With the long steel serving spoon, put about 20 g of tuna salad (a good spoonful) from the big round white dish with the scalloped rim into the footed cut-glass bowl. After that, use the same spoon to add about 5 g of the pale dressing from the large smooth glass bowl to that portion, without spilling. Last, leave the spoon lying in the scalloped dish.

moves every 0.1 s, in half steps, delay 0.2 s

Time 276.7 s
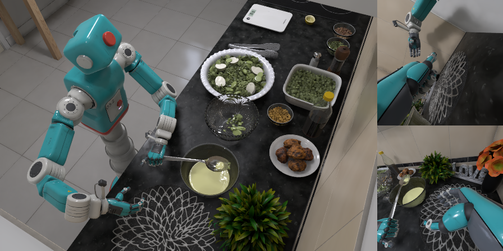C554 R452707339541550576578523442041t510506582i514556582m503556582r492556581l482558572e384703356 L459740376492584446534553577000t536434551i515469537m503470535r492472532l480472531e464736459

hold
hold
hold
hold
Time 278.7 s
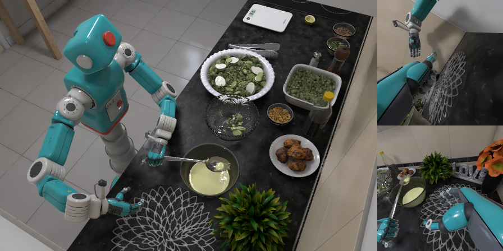C554 R452707339541550576578523442041t510506582i514556582m503556582r492556581l482558572e384703356 L459740376492584446534553577000t536434551i515469537m503470535r492472532l480472531e464736459

hold
hold
hold
hold
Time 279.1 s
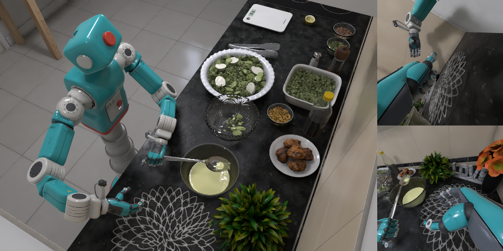C554 R452707339541550576578523442041t510506582i514556582m503556582r492556581l482558572e384703356 L459740376492584446534553577000t536434551i515469537m503470535r492472532l480472531e464736459

hold
hold
hold
hold
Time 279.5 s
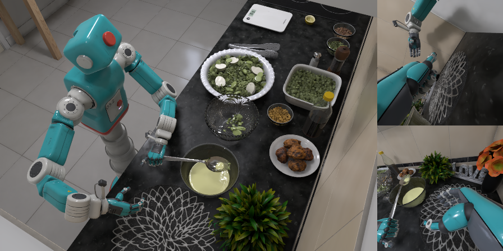C554 R452707339541550576578523442041t510506582i514556582m503556582r492556581l482558572e384703356 L459740376492584446534553577000t536434551i515469537m503470535r492472532l480472531e464736459

hold
hold
hold
hold
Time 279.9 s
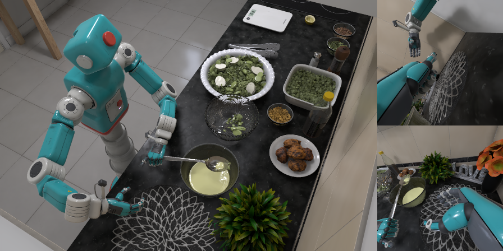C554 R452707339541550576578523442041t510506582i514556582m503556582r492556581l482558572e384703356 L459740376492584446534553577000t536434551i515469537m503470535r492472532l480472531e464736459

hold
hold
hold
hold
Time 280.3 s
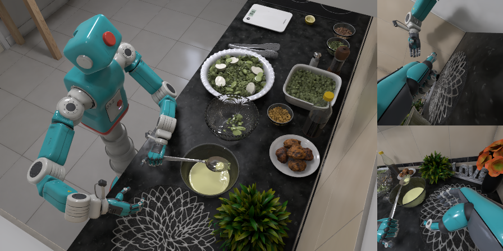C554 R452707339541550576578523442041t510506582i514556582m503556582r492556581l482558572e384703356 L459740376492584446534553577000t536434551i515469537m503470535r492472532l480472531e464736459

hold
hold
hold
hold
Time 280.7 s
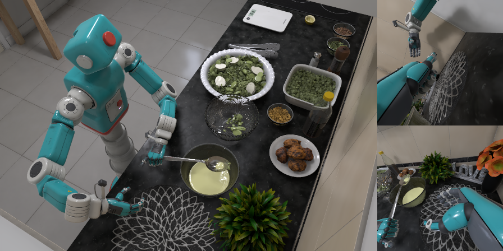C554 R452707339541550576578523442041t510506582i514556582m503556582r492556581l482558572e384703356 L459740376492584446534553577000t536434551i515469537m503470535r492472532l480472531e464736459

hold
hold
hold
L498492500
